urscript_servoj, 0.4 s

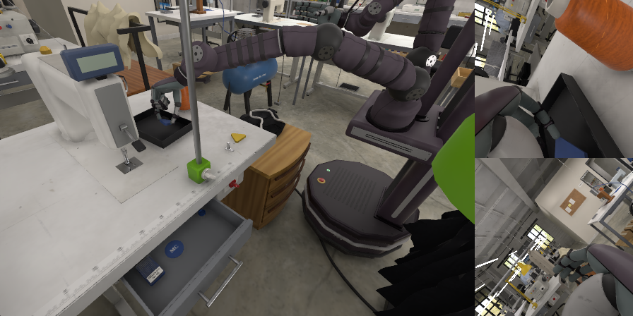R joints -47 10 1 133 34 -56 48, 522 97 1102, 55 83 5, 83 -55 11, 114, tips 15 -24 137, 21 109 141, 4 109 141, -13 110 136, -28 111 118. L joints 36 51 7 48 -51 29 -4, 685 753 801, -9 46 -88, -98 -21 -1, 27, tips 15 -8 139, 15 -65 140, 6 -35 75, -9 -32 66, -23 -33 59. Torso joints 366. Camera 77 1134 1196, 45 -62 -64, -78 -62 4
servoj([-0.8282, 0.1683, 0.0107, 2.3152, 0.5852, -0.9855, 0.8357]) # right
rq_move(0) # right
set_thumb([0.015, -0.024, 0.137]) # right
set_index([0.021, 0.109, 0.141]) # right
set_middle([0.004, 0.109, 0.141]) # right
set_ring([-0.013, 0.110, 0.136]) # right
set_little([-0.028, 0.111, 0.118]) # right
servoj([0.6208, 0.8961, 0.1232, 0.8448, -0.8873, 0.5111, -0.0742]) # left
rq_move(195) # left
set_thumb([0.015, -0.008, 0.139]) # left
set_index([0.015, -0.065, 0.140]) # left
set_middle([0.006, -0.035, 0.075]) # left
set_ring([-0.009, -0.032, 0.066]) # left
set_little([-0.023, -0.033, 0.059]) # left
set_torso([0.366])

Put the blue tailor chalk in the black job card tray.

servoj([0.6167, 0.9166, 0.0818, 0.8709, -0.8976, 0.4583, -0.0340]) # left
rq_move(199) # left
set_thumb([0.015, -0.009, 0.139]) # left
set_index([0.016, -0.063, 0.140]) # left
set_middle([0.006, -0.035, 0.076]) # left
set_ring([-0.009, -0.032, 0.067]) # left
